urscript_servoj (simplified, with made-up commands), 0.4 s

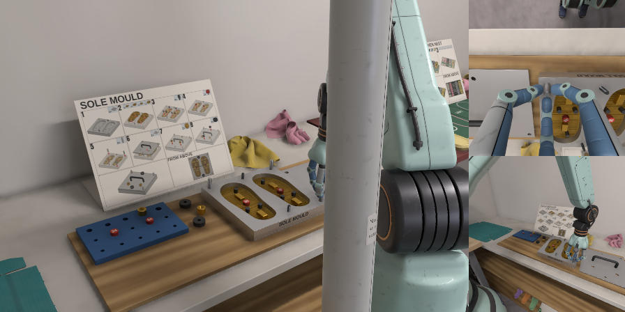R joints 32 31 110 8 32 -99, 380 -254 76, 1 0 -100, 51 86 0, 16, tips 0 -15 147, 14 8 146, -14 8 146. Torso joints 280. Base. Camera -297 527 657, 73 -53 -44, -58 -82 3
servoj([0.5660, 0.5437, 1.9215, 0.1399, 0.5609, -1.7213])
rq_move(227)
set_thumb([0.000, -0.015, 0.147])
set_index([0.014, 0.008, 0.146])
set_middle([-0.014, 0.008, 0.146])
set_torso([0.280])
set_base([0.000, 0.000, 0.0000])

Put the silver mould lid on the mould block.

servoj([0.5855, 0.5131, 1.8617, 0.1253, 0.6520, -1.6293])
rq_move(177)
set_thumb([0.000, -0.030, 0.147])
set_index([0.026, 0.015, 0.146])
set_middle([-0.026, 0.015, 0.147])
set_base([0.000, 0.000, -0.0001])
